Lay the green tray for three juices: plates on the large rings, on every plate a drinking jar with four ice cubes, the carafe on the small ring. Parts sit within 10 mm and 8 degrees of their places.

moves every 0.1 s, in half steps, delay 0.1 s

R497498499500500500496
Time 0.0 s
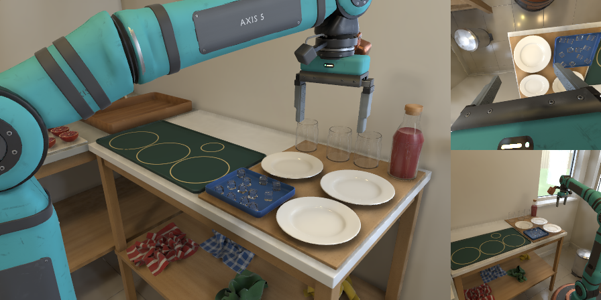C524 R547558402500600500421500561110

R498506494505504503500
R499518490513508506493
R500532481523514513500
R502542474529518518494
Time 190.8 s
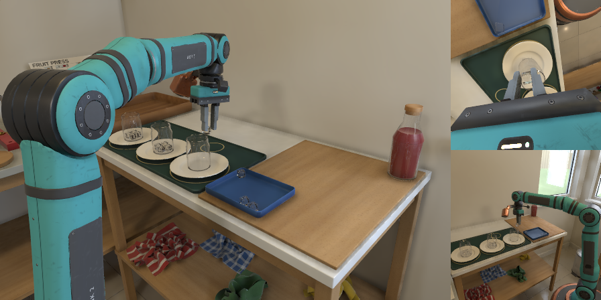C524 R482589490491599492424488436021

R471514520
R488512508
R496506501500498500500
R499502498502498499500
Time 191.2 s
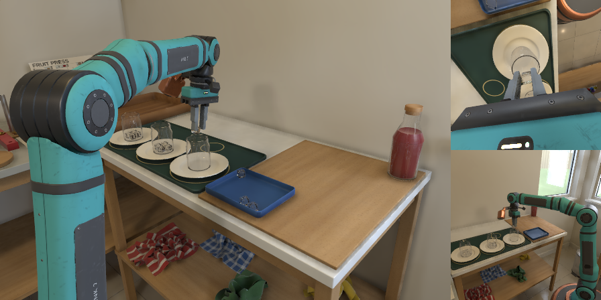C524 R475592496488599492430486430021

R499500498
hold
hold
hold
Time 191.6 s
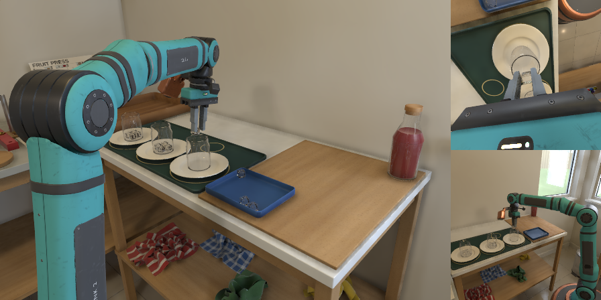C524 R475592496489599492430487430021

hold
hold
R503496495
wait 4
R499518496
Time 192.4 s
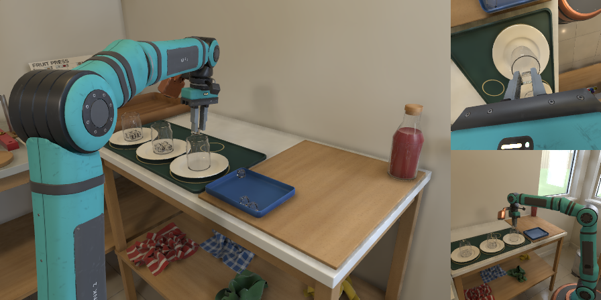C524 R475592496489599492430487430021

R494538496
R490556495
R488564496
R488566496500500500500
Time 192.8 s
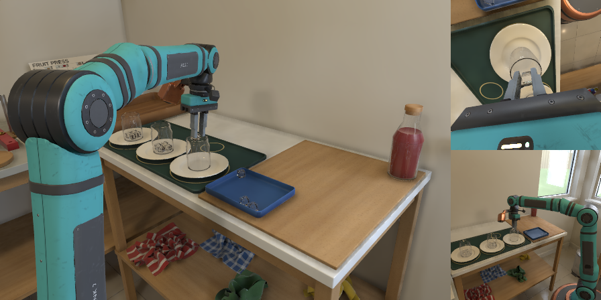C524 R474598496489599492430487430021

R492568494
R492566494
R494564494
R494554494
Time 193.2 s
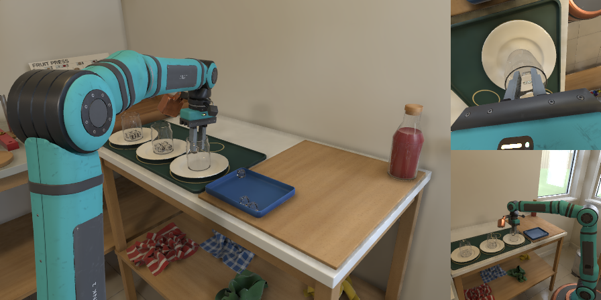C524 R473609495489599492430486430021

R496542495
hold
R499510496
hold
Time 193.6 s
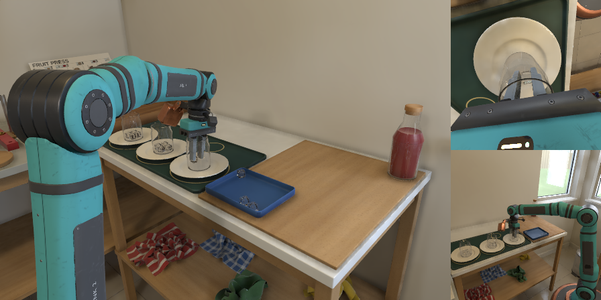C524 R472616495489599492430486430021

hold
hold
R501498497500500500510
hold
hold
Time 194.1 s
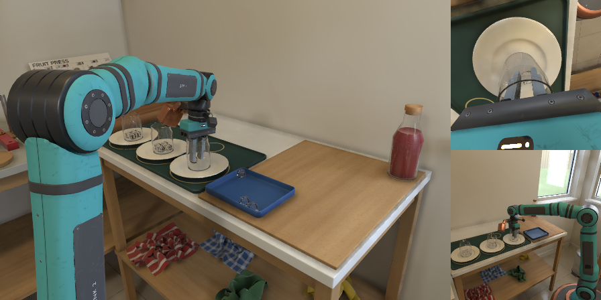C524 R472616495489599492430486430025

R499498498500500500496
hold
hold
hold
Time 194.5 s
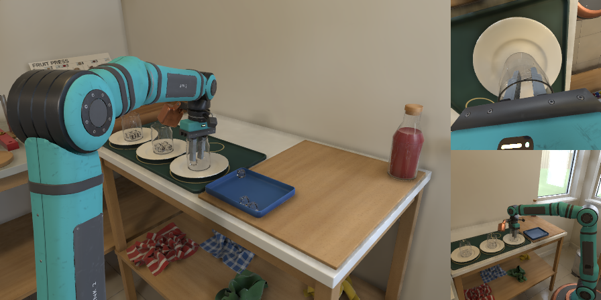C524 R472616495489599492430487430022

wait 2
R504474499
R504450501500500500494
R507424502
R509408503
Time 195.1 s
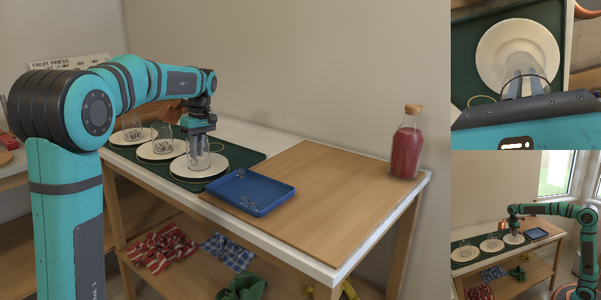C524 R472613495489599492430486430016

R517396494500504500500
R530394484499508496500
R556424460497518492500
R584464441498528486500
